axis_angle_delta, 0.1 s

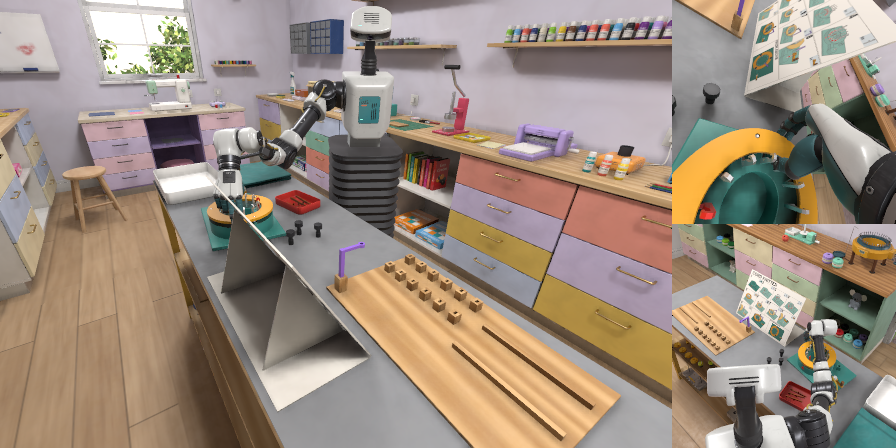R 621 -460 81, -1 -2 -100, 99 12 -1, 30, tips 15 24 124, 24 69 125, 6 69 125, -10 43 56, -22 42 51. Base. Camera 1486 -239 504, -89 7 -46, 7 100 1

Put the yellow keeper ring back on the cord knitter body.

position: -0.1 0.0 -0.3; rotation: -0.24 0.97 0.01 0.2; gripper: 1.5; thumb: 0.3 3.1 -1.1; index: -0.2 -1.5 -0.5; middle: -0.1 -1.3 -0.5; ring: 0.0 0.0 0.0; little: 0.0 0.0 0.0
base: 0.0 0.0 0.0
